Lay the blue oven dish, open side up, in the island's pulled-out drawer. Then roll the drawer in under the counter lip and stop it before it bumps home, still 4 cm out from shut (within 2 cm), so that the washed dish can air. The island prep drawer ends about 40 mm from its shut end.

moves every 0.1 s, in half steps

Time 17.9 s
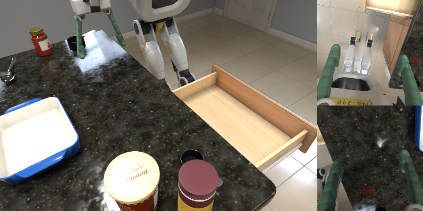C542 R451582412500600500415500448124e402484462 L539530499500600500415500447124e594454548

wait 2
R498500500
R496500499
R491498495498502500500
R487496494
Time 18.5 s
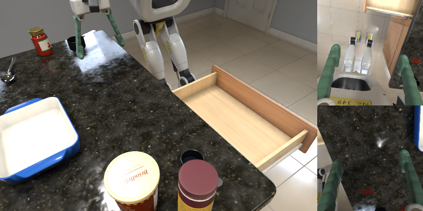C542 R450582411500600499415500448124e401484463 L539530499500600500415500447124e594454548

R485496494496502501500
R483496492496504501500
R479496493496504501500e487498512
R475496491494504501500e486496514
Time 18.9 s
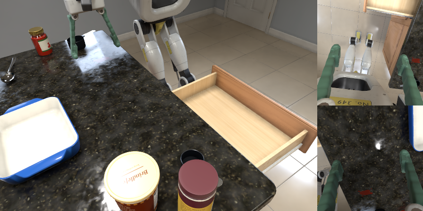C542 R446581410500600497413498450124e399485464 L539530499500600500415500447124e594454548

R472496490494504501500e484500514
R470496490494506501500e482504515
R468496490494506501500e480506515
R466496488494506501500e478504517
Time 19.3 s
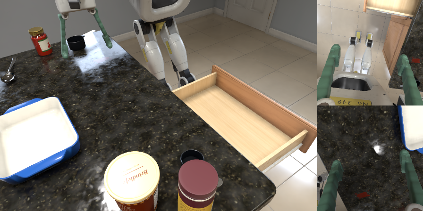C542 R439580408499600492412496454124e394485468 L539530499500600500415500447124e594454548

R462498489494506501500e478506517
R462498489492506501500e476508519
R460498489492506501500e476510519
R460500491492508501500e476510519
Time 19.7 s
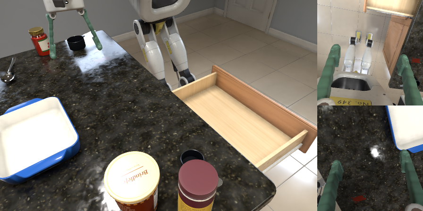C542 R431580405499599487410493458124e389487472 L539530499500600500415500447124e594454548

R458502491492508501500e474512520
R459504493494506501500
R459506493494506501500
R461508493494508501500
